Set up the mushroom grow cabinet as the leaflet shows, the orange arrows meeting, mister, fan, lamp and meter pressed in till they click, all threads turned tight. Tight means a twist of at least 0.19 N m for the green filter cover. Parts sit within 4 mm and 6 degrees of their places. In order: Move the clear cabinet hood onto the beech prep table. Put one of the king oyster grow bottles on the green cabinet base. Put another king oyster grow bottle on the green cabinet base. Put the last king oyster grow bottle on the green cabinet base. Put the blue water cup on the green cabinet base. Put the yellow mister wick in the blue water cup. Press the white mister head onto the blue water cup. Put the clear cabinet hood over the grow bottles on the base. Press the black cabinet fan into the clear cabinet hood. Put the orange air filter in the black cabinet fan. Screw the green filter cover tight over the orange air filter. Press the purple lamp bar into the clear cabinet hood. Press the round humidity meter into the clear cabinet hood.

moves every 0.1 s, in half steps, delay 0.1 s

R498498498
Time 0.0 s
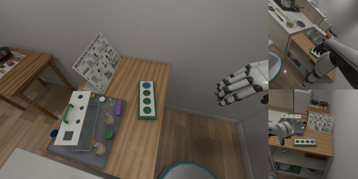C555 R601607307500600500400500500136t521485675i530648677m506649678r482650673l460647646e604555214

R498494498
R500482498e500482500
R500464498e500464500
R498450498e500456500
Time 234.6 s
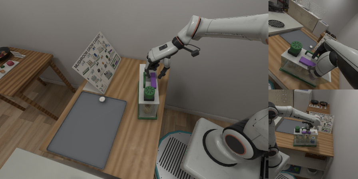C555 R523631363491599486400491502022t522536676i522598678m509562604r486557593l469556583e596534287

Rl501499501
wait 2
Rt500505500i500495500
Rt499510500i500490500
Rt499511500i500489500
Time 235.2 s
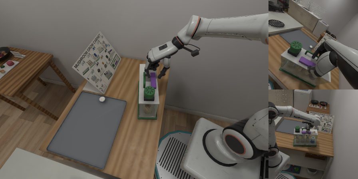C555 R523631363491599486400491502021t522537676i522597678m509562605r486557594l470555584e596534287

Rt500510500i501488500
Rt500509500i501490500
Rt501502499i501496499m500500499
Rt500499500i500499500m500499500
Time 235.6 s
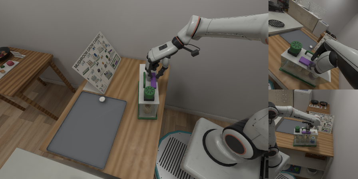C555 R523631363491599486400491502001t521550676i523582678m509562605r486557594l470555584e596534287

Rt500502500i500499500
Rt500504499i500495499m500500499r500501499l500500499
Rt500501500i500499500m499500500r500501500l500500501
Rt499500500i500499500l500500501
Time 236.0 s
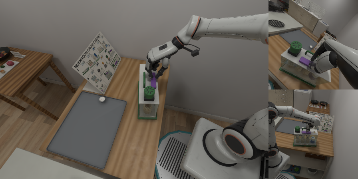C555 R523631363491599486400491502000t522553676i523578677m509562605r486557593l470555584e596534287

Rt500505499i500496499m500500499r500500499l501500499
Rt500500501i500500501m500500501r500499500l501500500
Rt500501500i500499500m501500500
R502502500t501505498i501494498m500500497r500500498l500501498
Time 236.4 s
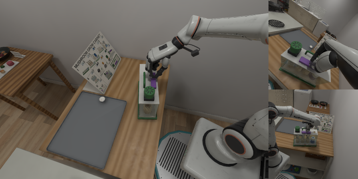C555 R523631363491599486400491502000t521554676i523577678m509562605r486557593l470555584e596534287

R502506500t500500501i500501500m500500501r500500501l500500501
R502512498t500499501m500500501l500500501
R500514498r500500502
R500516498
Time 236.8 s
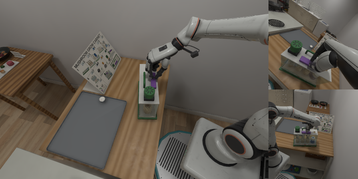C555 R523633363491599486400491502000t521554677i523578678m509562605r486557594l470555585e596535288

R500516500
R502518500
R502526500
R502528498t499499500
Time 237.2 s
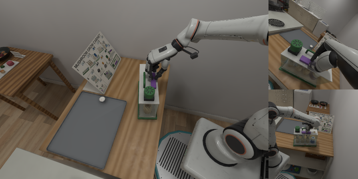C555 R523635363490598486400490502000t522555676i523579678m509562605r486557594l470556585e595535289

Ri499501500
Rt499498500
R500526500t499498501
hold
R500512500t499491501i498509501
R500486500t499483501i498516500
